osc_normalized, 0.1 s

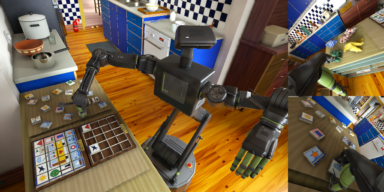R 464 -417 12, 0 1 -100, -42 -91 0, 33, tips 16 14 109, 15 80 110, 6 43 74, -10 41 66, -22 39 59. L 327 430 311, 0 0 -100, -100 0 0, 96, tips 15 12 123, 21 -106 124, 4 -106 125, -13 -107 122, -28 -104 102. Base. Camera 797 399 813, -59 -52 -62, -68 73 4

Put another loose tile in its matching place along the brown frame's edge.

[0.000, 0.000, 0.000, 0.000, 0.000, 0.000, 0.41, 0.001, 0.026, -0.015, 0.006, -0.031, -0.013, 0.000, 0.000, 0.000, 0.000, 0.000, 0.000, 0.000, 0.000, 0.000, 0.000, 0.000, 0.000, 0.000, 0.000, 0.000, -1.00, 0.000, 0.000, 0.000, 0.000, 0.000, 0.000, 0.000, 0.000, 0.000, 0.000, 0.000, 0.000, 0.000, 0.000, 0.000, 0.000, 0.000, 0.000]
